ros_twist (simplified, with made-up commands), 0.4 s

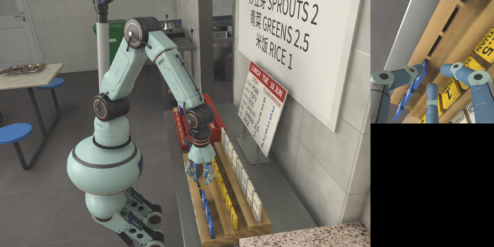R 299 -321 121, 0 1 -100, 100 1 0, 28, tips 0 -22 146, 19 11 147, -19 11 146. Base. Camera 170 -1198 815, 8 88 -46, 99 -12 -6

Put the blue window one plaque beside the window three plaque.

twist: {linear: {x: 0.000, y: -0.242, z: -0.003}, angular: {x: 0.00, y: 0.00, z: 0.00}}
gripper: {position: 0.029}
thumb: {thumb_x: 0.000, thumb_y: 0.000, thumb_z: 0.000}
index: {index_x: 0.000, index_y: 0.000, index_z: 0.000}
middle: {middle_x: 0.000, middle_y: 0.000, middle_z: 0.000}
cmd_vel: {linear: {x: 0.000, y: 0.000}, angular: {z: 0.000}}
